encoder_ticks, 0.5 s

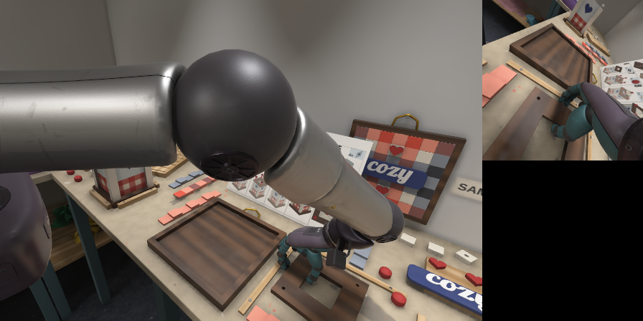R joints 51 85 35 51 -9 74 -127, 534 -248 15, 0 0 -100, -5 100 0, 48, tips 15 15 124, 24 79 125, 6 78 125, -10 40 66, -22 39 60. Torso joints 776. Base. Camera 152 -400 466, 67 62 -41, 69 -72 4
2629,3012,2450,2625,1949,2886,605,48,15,15,124,24,79,125,6,78,125,-10,40,66,-22,39,60,776,0,0,2048

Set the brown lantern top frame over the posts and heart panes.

2629,3012,2450,2625,1949,2886,605,24,16,28,124,21,60,124,3,66,125,-10,41,67,-21,40,59,776,0,0,2048
